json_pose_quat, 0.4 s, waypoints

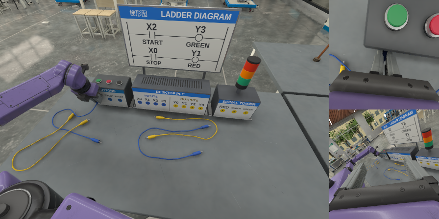R 341 -271 1169, 42 91 -7, 84 -42 -34, 94. L 485 490 865, 35 7 -93, 19 -98 0, 11. Base. Head 20 48. Camera 124 27 1353, 63 22 -75, 33 -94 0
{"right": {"position": [0.341, -0.271, 1.169], "rotation": [0.460, -0.675, -0.282, -0.503], "gripper": 0.094}, "left": {"position": [0.485, 0.490, 0.865], "rotation": [0.019, -0.979, -0.094, -0.181], "gripper": 0.011}, "base": [0.000, 0.000, 0.000], "head": [0.341, 0.845]}

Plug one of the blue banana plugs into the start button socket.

{"left": {"position": [0.497, 0.491, 0.865], "rotation": [0.017, -0.979, -0.092, -0.182], "gripper": 0.000}, "base": [0.000, 0.000, 0.002]}
